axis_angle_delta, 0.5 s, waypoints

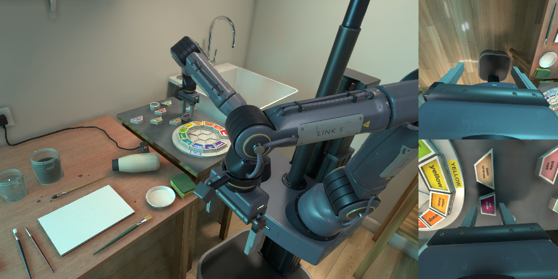R -15 -679 38, 0 0 -100, 16 -99 0, 50. L 427 126 279, 0 0 -100, 0 -100 0, 110. Base. Camera 715 363 720, -55 -63 -55, -79 60 10

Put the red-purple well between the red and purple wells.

right position: -0.1 0.1 -1.8; rotation: -0.10 -0.63 -0.77 0.6; gripper: 3.4
left position: 0.0 0.0 0.0; rotation: -0.68 -0.72 -0.15 0.1
base: 0.0 0.0 0.0
